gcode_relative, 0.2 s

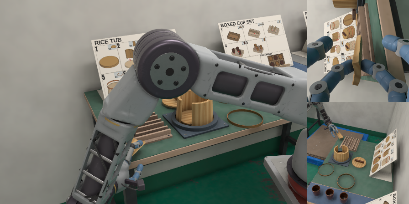R 779 -162 48, -41 -91 -9, 4 9 -100, 63, tips 19 -40 147, 18 39 146, -18 10 146, -18 -10 146. Camera 723 543 562, -1 -90 -44, -100 4 -5

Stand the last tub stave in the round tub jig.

G91 G1 X-20.6 Y-19.5 Z34.3 A10.8 B-6.0 C-1.8 S63.3
